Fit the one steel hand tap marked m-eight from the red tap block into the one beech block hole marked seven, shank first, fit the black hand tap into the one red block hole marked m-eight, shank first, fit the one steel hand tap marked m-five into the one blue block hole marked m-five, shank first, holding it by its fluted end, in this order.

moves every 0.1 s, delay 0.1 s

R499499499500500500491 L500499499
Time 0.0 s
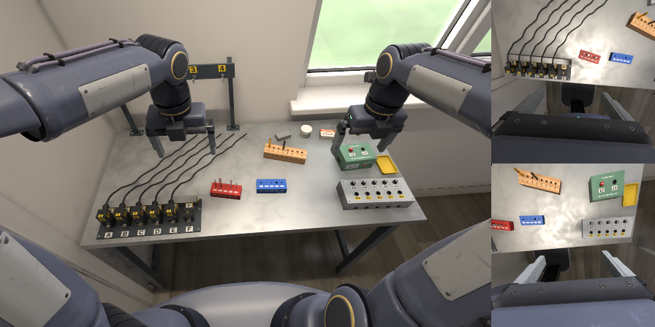C552 R575618354500600500600500508110e584538279 L470612346500600500600500508110e437535277

R494501500500498500500 L497499498
R486503501500496500482 L494498496
R473506502500492500500 L487497493
R460509503500489500491 L481495490
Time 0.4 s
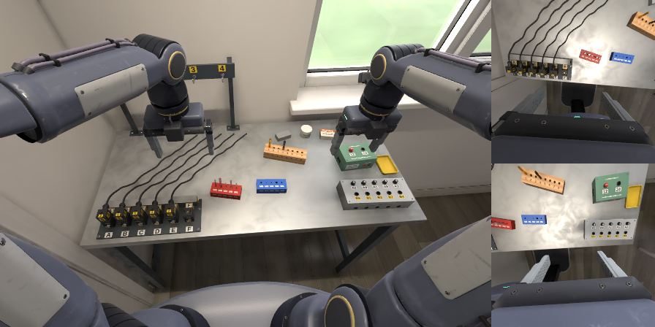C552 R571619354500600500599500512092e584538280 L469612345500600500600500508110e436535277

R451512504500486500500 L475493488
R446513505500485500492 L472492486
R445514506500484500500 L472492486
R445514506501484500491 L474493487
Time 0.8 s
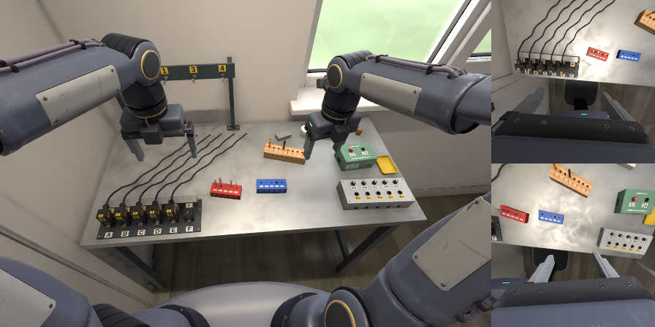C552 R551624356500600499595500531075e581539287 L459609341500600500600500508110e432534270

R445514506501484500500 L479494489
R444513505500484501491 L486496492
R445513506500484501500 L492498495
R446514506500484501491
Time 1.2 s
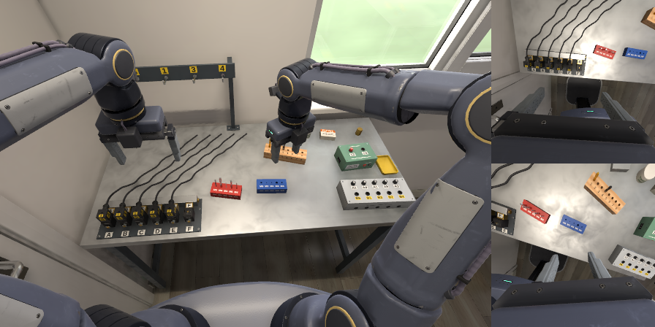C552 R529630359500600499585500552057e574543300 L451607337500600500600500508110e429534264

R446515506501484500500
R446516505501484500491
R447518505501484500500
R450521505500485501491
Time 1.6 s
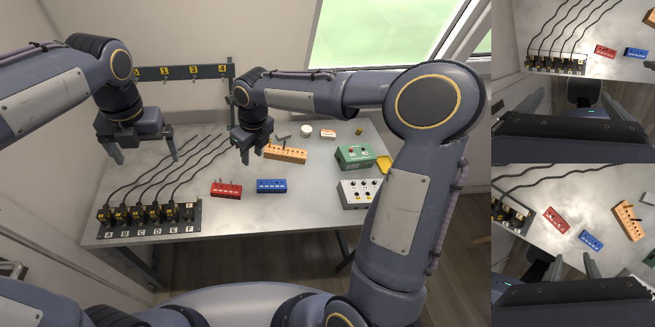C552 R507637362501600500571500570039e563549312 L451607337500600500600500508110e429534263

R452527505500484501500e468527528
R457532505500484501500e469529526
R467534503501486500500e474526521
R479532501501489500500
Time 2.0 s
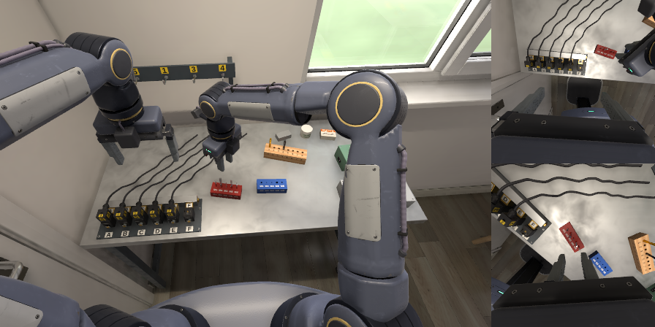C552 R487648364500600499554501584030e549559323 L451607337500600500600500508110e429534263

R491526500501493501500
R498517500500497501500
R501510500
R501505499
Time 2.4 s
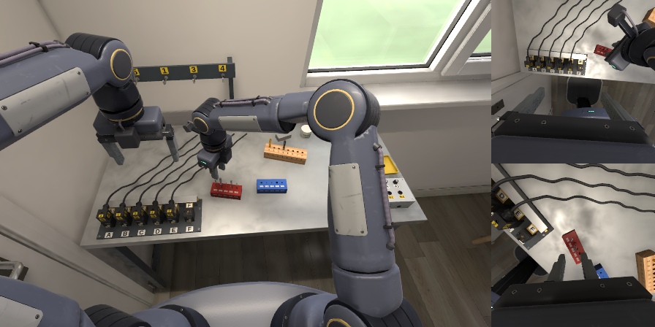C552 R483658364500600499546500589030e544565327 L451607337500600500600500508110e429534263

R501502499
R501500499
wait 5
L501498498
R501499498
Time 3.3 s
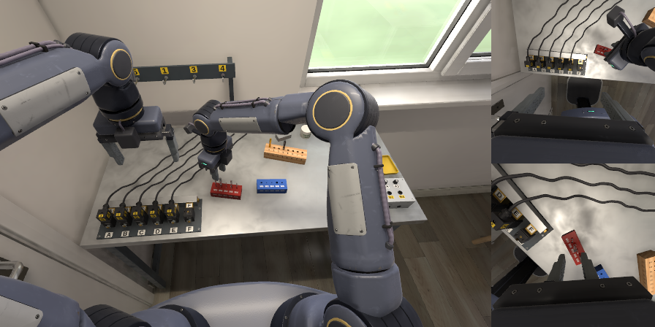C552 R484659364500600500546500589030e544566328 L451607337500600500600500508110e429534263

hold
hold
R501500499
R501506501
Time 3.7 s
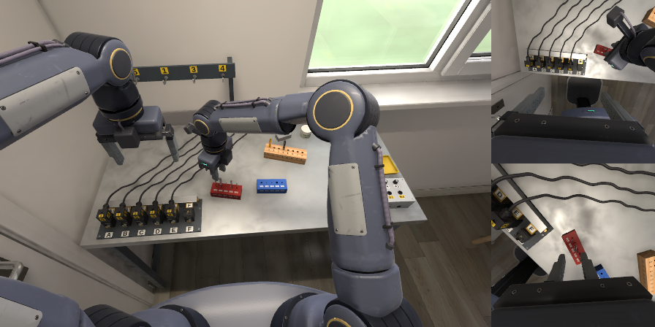C552 R484659364500600500546500589030e544566328 L451607337500600500600500508110e429534263

R501513502
R501520502500499500500
R501522501501499500494
R501519500
